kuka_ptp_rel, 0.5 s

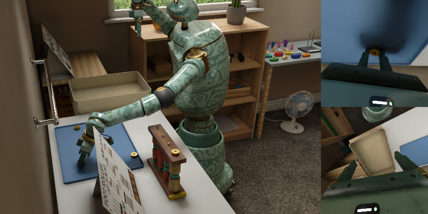R joints 145 30 -82 109 -93 130 -141, 352 -101 411, 1 0 -100, -1 100 0, 110. L joints 87 53 -89 51 113 -61 0, 666 496 23, 40 -8 -91, 19 98 -1, 28. Torso joints 226. Base. Camera 522 1743 933, -14 -87 -47, -99 16 1

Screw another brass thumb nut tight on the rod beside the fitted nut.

R: PTP_REL {A1 0.03, A2 -0.08, A3 0.07, A4 0.03, A5 0.05, A6 0.00, A7 0.13}
L: PTP_REL {A1 6.42, A2 10.48, A3 -2.21, A4 17.41, A5 -7.31, A6 -3.34, A7 20.86}
L: GRIP(0.2)
